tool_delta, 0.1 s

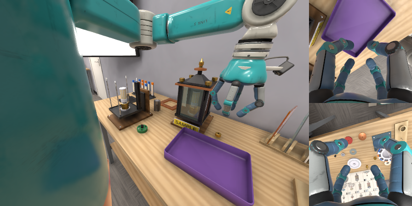R 344 -27 -261, 1 100 0, 32 0 95, 60, tips 0 -36 123, 36 0 123, 0 37 123, -37 0 123. L 203 130 248, -1 100 2, 69 2 -73, 35, tips 0 24 123, 24 0 123, 0 -25 123, -24 0 123. Base. Head 57 24. Camera 1124, 0 41 91, 100 0 0

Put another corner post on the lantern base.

R500500500500500500499t500501500i500500500m500500500r500500500 L500554505500500500499t500500499i500500500m500500500r499500500 B500500500
